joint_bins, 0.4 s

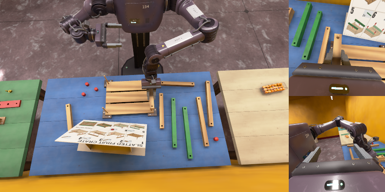R joints -12 56 38 142 -51 50 -97, 307 -116 356, 1 100 -7, 100 -2 -6, 110. L joints 101 22 -103 100 -70 -30 -15, 583 40 124, 63 0 -78, -1 -100 0, 25. Torso joints 703. Base. Camera 887 -13 975, -35 1 -94, 6 100 -1

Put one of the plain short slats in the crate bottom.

128 128 128 128 128 128 128 255 109 125 114 120 151 110 118 0 128 128 128 128
